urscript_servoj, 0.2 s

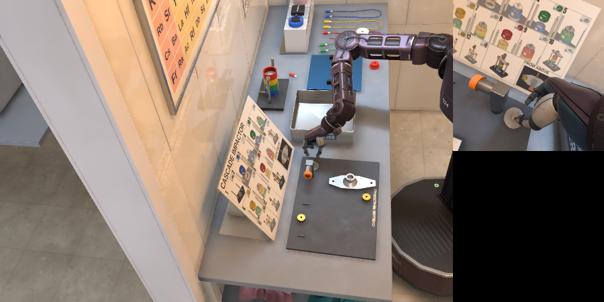R joints 85 48 -106 111 35 -68 123, 543 -156 803, 19 28 -94, 82 -57 0, 13, tips 13 21 105, 13 57 105, 5 37 62, -8 34 55, -18 33 50. Torso joints 569. Base. Camera 1004 934 2142, -10 -68 -73, -94 30 -15
servoj([1.4775, 0.8337, -1.8580, 1.9455, 0.6125, -1.1895, 2.1451])
rq_move(213)
set_thumb([0.013, 0.021, 0.105])
set_index([0.013, 0.057, 0.105])
set_middle([0.005, 0.037, 0.062])
set_ring([-0.008, 0.034, 0.055])
set_little([-0.018, 0.033, 0.050])
set_torso([0.569])
set_base([0.000, 0.000, 0.0000])

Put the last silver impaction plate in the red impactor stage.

servoj([1.4144, 0.7969, -1.8611, 1.8922, 0.5555, -1.1649, 2.1738])
set_ring([-0.009, 0.034, 0.056])
set_base([0.000, 0.000, -0.0001])
